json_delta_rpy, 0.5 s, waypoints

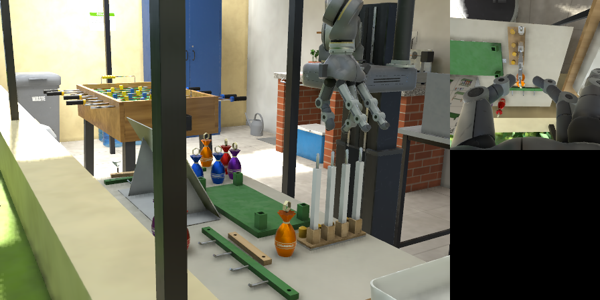R 359 369 332, 0 4 -100, -5 100 4, 34, tips 0 -31 175, 30 124 158, 0 26 177, -30 124 158. Base. Camera 1174 1334 551, -44 -87 -23, -89 45 1

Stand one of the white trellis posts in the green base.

{"arm": {"position": {"x": 2.4, "y": -9.6, "z": -36.6}, "rotation": {"roll": 0.7, "pitch": -0.1, "yaw": 0.1}, "grip": 0.24, "thumb": {"thumb_x": 0.0, "thumb_y": -0.4, "thumb_z": 0.3}, "index": {"index_x": 0.0, "index_y": 1.2, "index_z": -1.1}, "middle": {"middle_x": 0.0, "middle_y": 3.3, "middle_z": 0.3}, "ring": {"ring_x": 0.0, "ring_y": 1.2, "ring_z": -1.1}}}
